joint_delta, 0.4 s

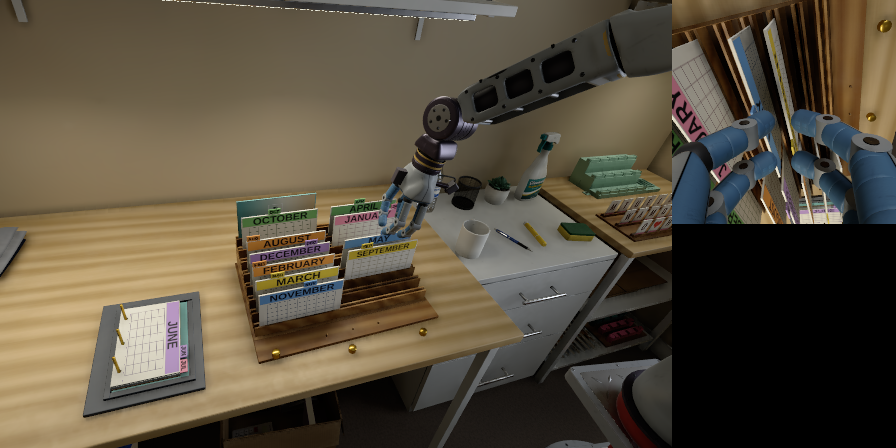R joints 52 24 105 15 42 -154, 677 -417 987, 24 -2 -97, -2 100 -3, 12, tips 18 -14 147, 18 14 147, -18 13 146, -18 -14 146. Torso joints 387. Base. Camera 950 209 1458, -19 -79 -58, -98 16 10

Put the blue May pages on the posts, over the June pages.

R519499504380480476499i500500500m500500500r500500500
